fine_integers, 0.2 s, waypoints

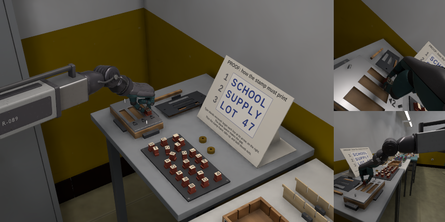R 696 264 52, 13 2 -99, 98 16 13, 0, tips 16 38 121, 15 64 122, 7 33 70, -8 29 64, -17 31 57. Base. Camera 237 -1026 963, 32 76 -56, 91 -41 -4
69643,26370,5211,19770,23265,1556,0,1570,3828,12062,1549,6421,12250,682,3277,7006,-796,2888,6436,-1713,3130,5655,0,0,0

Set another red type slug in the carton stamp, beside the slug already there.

69997,26379,4879,20322,23910,112,0,1706,4963,11595,1750,5076,11942,680,3278,6997,-816,2915,6319,-1628,3105,5761,-6,-2,1
